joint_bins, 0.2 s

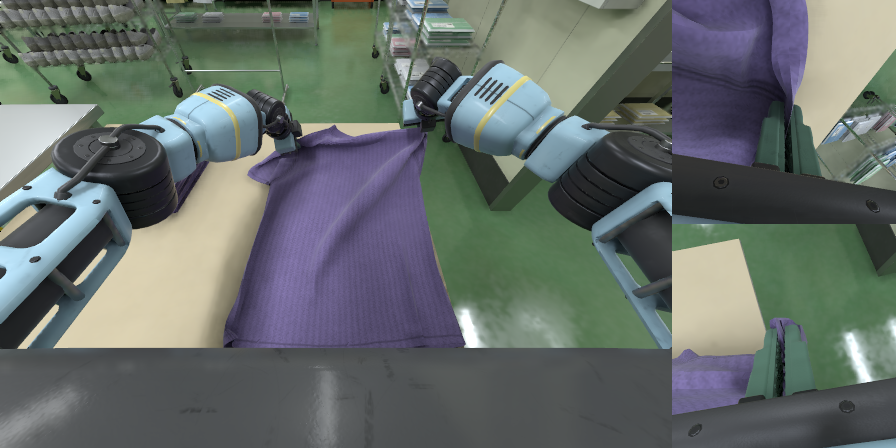R joints 111 20 -85 54 -134 66 44, 787 -243 923, 62 -24 -74, -11 -97 23, 5. L joints 113 6 -108 33 -86 40 127, 798 124 850, 57 -16 -81, 82 17 55, 3. Torso joints 396. Base. Head 0 55. Camera 190 0 1288, 57 0 -82, 0 -100 0

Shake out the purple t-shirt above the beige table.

126 127 128 126 127 126 128 0 127 127 129 126 129 128 126 0 128 128 128 128 128 128
